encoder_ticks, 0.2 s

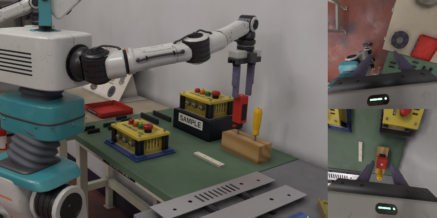R joints 104 48 -92 42 -91 102 -75, 556 -512 234, 1 0 -100, 93 -37 1, 59. L joints 110 71 -76 125 115 -112 -28, 316 300 278, 0 0 -100, 100 4 0, 84. Torso joints 398. Base. Camera -907 -1059 598, 82 50 -27, 53 -85 3
3232,2596,1005,2523,1018,3212,1195,59,3296,2854,1179,3469,3358,774,1726,84,398,0,0,2048

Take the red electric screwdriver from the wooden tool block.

3191,2623,1008,2573,1023,3170,1223,59,3296,2855,1179,3468,3357,774,1726,84,398,0,0,2048
